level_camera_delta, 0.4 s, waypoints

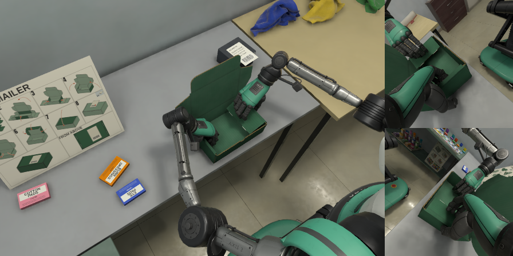R 233 911 629, 1 100 0, -78 1 -62, 41, tips 15 19 124, 21 75 125, 4 76 124, -12 74 122, -28 76 109. L 62 958 514, -4 100 -8, -91 -7 -41, 45, tips 15 -17 124, 21 -77 126, 4 -78 125, -12 -78 121, -27 -79 109. Base. Camera 1777, 2 85 52, 100 -2 0

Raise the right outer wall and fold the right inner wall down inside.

R501531504500500500459t503531491i499482496m500488498r500493500l500493500 L497517498496499502508t500500500i501500499m499486505r500500500l500500500 B500500499
